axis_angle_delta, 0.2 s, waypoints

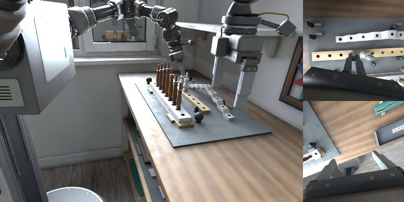R 577 -247 1035, 0 0 -100, 0 -100 0, 110. L 634 376 901, 34 -3 -94, -8 -100 0, 10. Base. Camera 372 -642 1187, 9 91 -41, 100 -8 3

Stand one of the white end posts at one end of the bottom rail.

right position: 0.0 0.0 0.0
left position: -1.0 0.2 4.4; rotation: 0.13 -0.99 0.01 0.8; gripper: 0.0
base: 0.0 0.0 0.1
